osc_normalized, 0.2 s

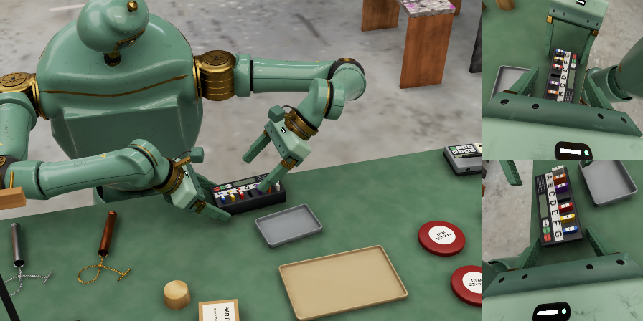R 520 194 881, -12 69 -71, 99 17 0, 88. L 511 282 942, 11 -71 -70, -99 -17 1, 88. Camera 1515 144 1801, -77 8 -63, 14 99 -4

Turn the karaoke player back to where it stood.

[-0.001, -0.019, 0.052, -0.034, -0.006, 0.001, -0.60, -0.015, -0.078, -0.070, 0.278, 0.040, -0.001, -0.61]
